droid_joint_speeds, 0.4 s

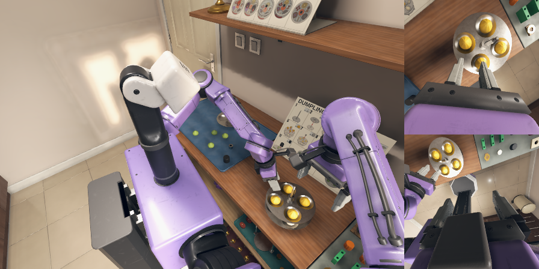R joints 152 54 67 112 0 -131 103, 369 -210 398, 0 0 -100, 0 -100 0, 94. L joints 116 23 70 118 69 70 40, 424 -29 164, 30 -22 -93, -60 -80 0, 38. Torso joints 766. Base. Camera 22 -379 863, 27 71 -66, 90 -43 -10

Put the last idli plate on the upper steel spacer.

[0.01, 0.00, 0.00, 0.01, 0.00, 0.00, 0.00, 0.00, 0.18, 0.71, -0.31, 0.36, -0.35, -0.01, 0.17, 0.60, 0.000, 0.000, 0.000, 0.000]
